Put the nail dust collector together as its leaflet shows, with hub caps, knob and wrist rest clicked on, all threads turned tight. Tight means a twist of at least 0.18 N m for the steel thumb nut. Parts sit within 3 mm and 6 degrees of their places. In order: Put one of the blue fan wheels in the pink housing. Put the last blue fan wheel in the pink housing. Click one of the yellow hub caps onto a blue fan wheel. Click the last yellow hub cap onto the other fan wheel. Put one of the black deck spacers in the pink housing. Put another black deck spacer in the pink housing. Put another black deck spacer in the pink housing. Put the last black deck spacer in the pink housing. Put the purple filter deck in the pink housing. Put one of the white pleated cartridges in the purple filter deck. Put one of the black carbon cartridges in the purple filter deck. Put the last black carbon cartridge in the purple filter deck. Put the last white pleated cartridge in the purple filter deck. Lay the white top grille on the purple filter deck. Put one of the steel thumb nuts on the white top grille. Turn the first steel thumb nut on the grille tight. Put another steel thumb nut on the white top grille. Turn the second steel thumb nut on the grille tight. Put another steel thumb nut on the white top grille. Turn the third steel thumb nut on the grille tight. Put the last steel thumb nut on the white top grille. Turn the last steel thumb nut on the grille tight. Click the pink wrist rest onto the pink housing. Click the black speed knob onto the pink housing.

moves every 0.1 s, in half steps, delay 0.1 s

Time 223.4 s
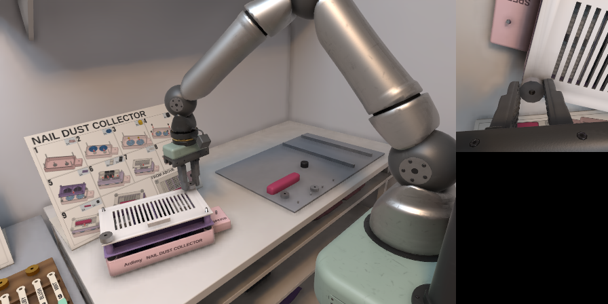C523 R469599428500600500428500431026e541486415

R500500500500548500500
R500500500500590500500
R500500500500606500500e487492463
R500500500500608500500
R500500500500610500500
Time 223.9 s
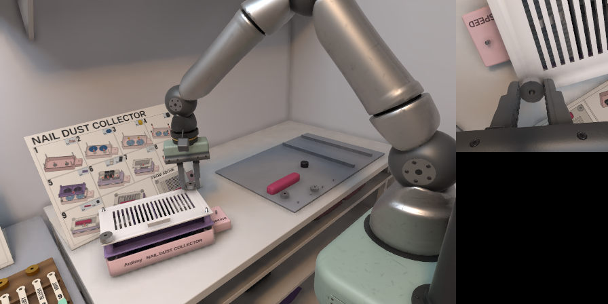C523 R469599428500600500400500501026e538485408

R500500500500610500500
R500500500500610500500
R500500500500610500500
R500500500500608500500
R500500500500610500500
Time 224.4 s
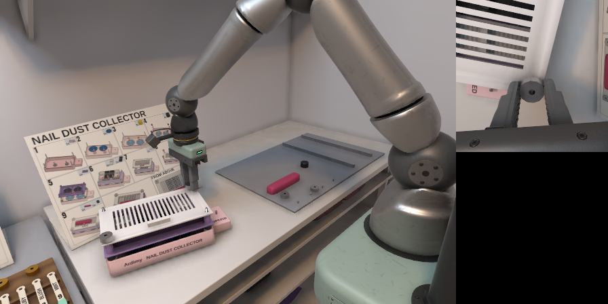C523 R469599428500600500452500588026e535484401

R500500500500610500500
R500500500500610500500
R500500500500610500500
R500500500500608500500e482504464
R500500500500608500500
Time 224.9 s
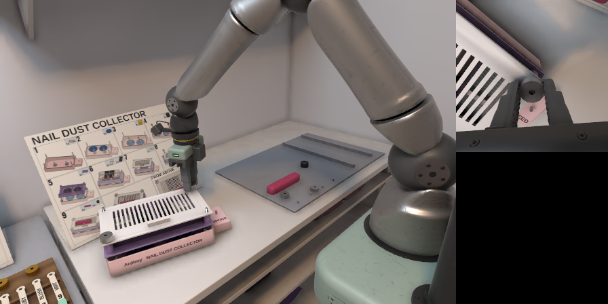C523 R469599428499600500553500585026e532484392

R500500500500610500500
R500500500500610500500
R500500500500610500500
R500500500500610500500
R501500501500610500500
